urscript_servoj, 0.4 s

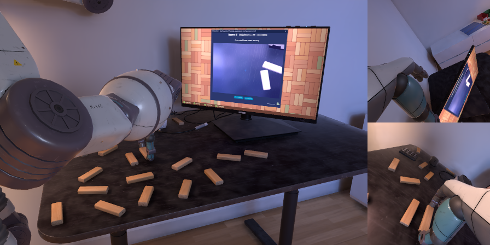R joints 26 40 -46 105 67 -62 -46, 477 -93 31, 0 0 -100, 11 99 0, 45, tips 22 15 153, 21 106 155, 9 56 79. L joints 81 13 -38 83 32 -106 36, 814 33 599, 0 0 -100, -100 0 0, 119, tips 21 14 152, 30 -130 154, 6 -130 154. Torso joints 566. Camera 142 -918 424, 47 82 -32, 86 -50 -1
servoj([0.4620, 0.7025, -0.8007, 1.8367, 1.1731, -1.0789, -0.8044]) # right
rq_move(158) # right
set_thumb([0.022, 0.015, 0.153]) # right
set_index([0.021, 0.106, 0.155]) # right
set_middle([0.009, 0.056, 0.079]) # right
servoj([1.4129, 0.2237, -0.6632, 1.4557, 0.5602, -1.8456, 0.6354]) # left
rq_move(0) # left
set_thumb([0.021, 0.014, 0.152]) # left
set_index([0.030, -0.130, 0.154]) # left
set_middle([0.006, -0.130, 0.154]) # left
set_torso([0.566])

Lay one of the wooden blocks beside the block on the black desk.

servoj([0.4570, 0.6952, -0.8034, 1.8252, 1.1571, -1.0638, -0.8049]) # right
rq_move(190) # right
set_thumb([0.022, 0.024, 0.152]) # right
set_index([0.022, 0.096, 0.155]) # right
set_thumb([0.021, 0.013, 0.152]) # left
